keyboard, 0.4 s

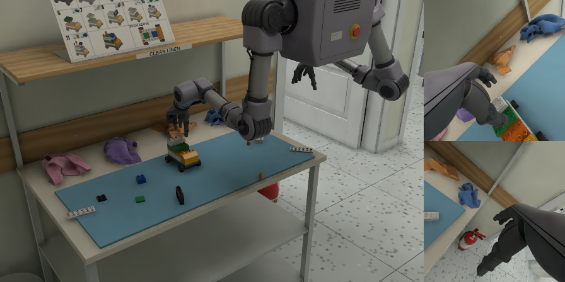R 398 697 1956, 1 100 0, -60 0 80, 96, tips 15 -12 123, 26 105 124, 5 106 125, -16 106 122, -40 102 103. L -131 797 1712, 1 100 1, 40 0 -92, 75, tips 15 -2 124, 25 -92 126, 5 -92 125, -11 -40 66, -27 -37 59. Base. Camera 935, -1 44 90, 100 1 0

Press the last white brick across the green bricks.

L> d37 r1 w22 e16 z8
